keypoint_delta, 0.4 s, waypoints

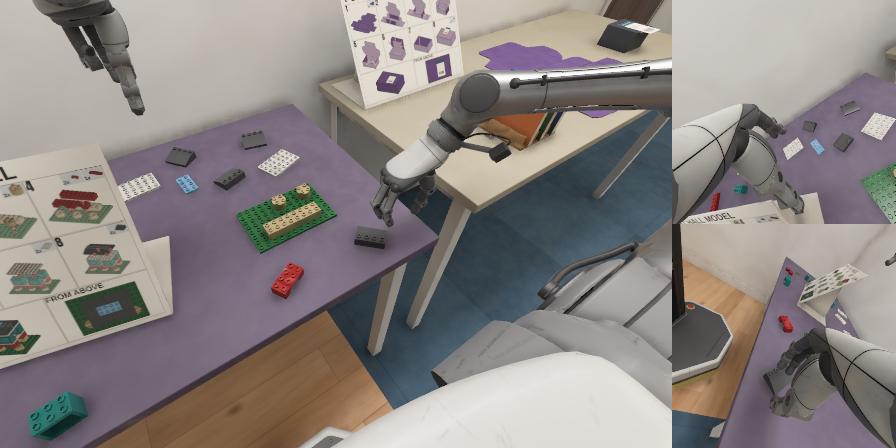R 129 452 423, 1 100 -2, -95 1 -32, 42, tips 14 21 134, 26 80 136, 7 80 136, -11 43 71. L -297 217 454, 0 100 0, 58 1 -81, 98, tips 9 6 134, 26 -107 136, 6 -110 135, -11 -43 72. Base. Camera 536, 0 75 66, 100 0 0

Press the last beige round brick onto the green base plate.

R500500500496500499505500502t500500500i500501500m500500500r500500500 L431508424491499524509501473t502485500i500509499m500518500r500500500 B500500500
